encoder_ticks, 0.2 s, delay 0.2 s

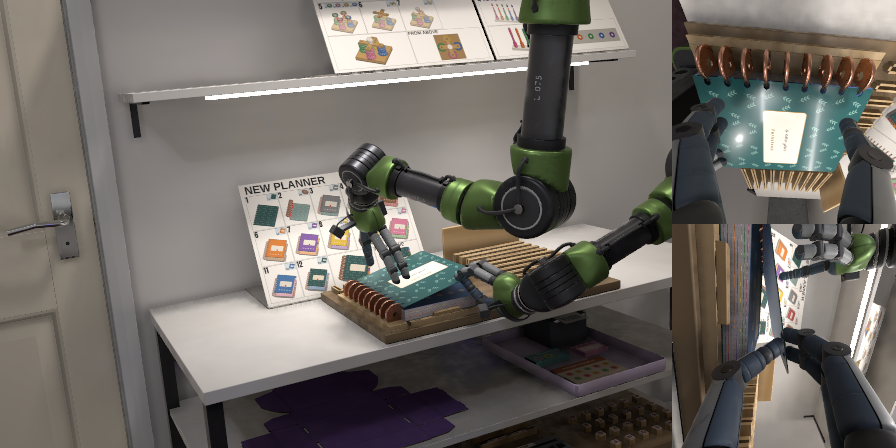R joints -81 8 61 -63 -71 89, 370 195 872, 97 18 13, -17 20 97, 0, tips 0 -6 144, 12 5 146, -12 5 146. L joints 24 -1 105 30 -73 157, 490 311 892, -2 -26 -96, 100 -6 0, 126, tips 0 73 146, 12 -71 147, -12 -71 146. Torso joints 697. Base. Camera -792 1001 1295, 89 -41 -21, -43 -90 -8
1123,2137,2737,1333,1239,3060,0,0,-6,144,12,5,146,-12,5,146,2320,2041,3237,2385,1212,3838,126,0,73,146,12,-71,147,-12,-71,146,697,0,0,2048

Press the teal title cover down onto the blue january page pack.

1131,2124,2800,1428,1232,3012,0,0,17,129,12,-19,133,-12,-18,132,2311,2032,3199,2390,1258,3821,126,0,73,146,12,-72,146,-12,-71,146,697,0,0,2048
